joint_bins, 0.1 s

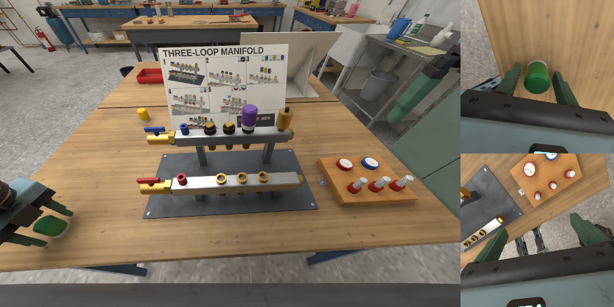R joints 149 64 -83 112 -64 114 -108, 402 -328 260, 0 1 -100, -29 -96 -1, 110. L joints 138 97 -107 137 -92 92 -62, 317 413 27, 0 1 -100, 98 -22 0, 56. Torso joints 359. Base. Head 0 49. Camera 209 0 407, 66 0 -75, 0 -100 0

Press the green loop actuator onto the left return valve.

128 128 128 128 128 128 128 255 128 128 128 128 128 128 128 40 128 128 128 128 128 128
